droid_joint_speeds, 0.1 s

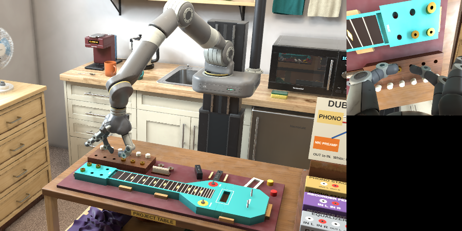R joints 17 52 -7 85 -12 49 67, 630 -258 78, 0 -8 -100, -21 -97 8, 25, tips 0 -26 158, 30 125 157, 0 23 160, -30 124 157. Torso joints 871. Base. Camera 1970 448 809, -88 -31 -35, -34 94 2

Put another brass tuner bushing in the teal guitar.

[-0.16, -0.02, -0.17, 0.23, 0.23, -0.12, 0.68, 0.83, 0.000, 0.000, 0.000, 0.000, 0.000, 0.000, 0.000, 0.000, 0.000, 0.000, 0.000, 0.000, 0.000, 0.000, 0.000, 0.00]
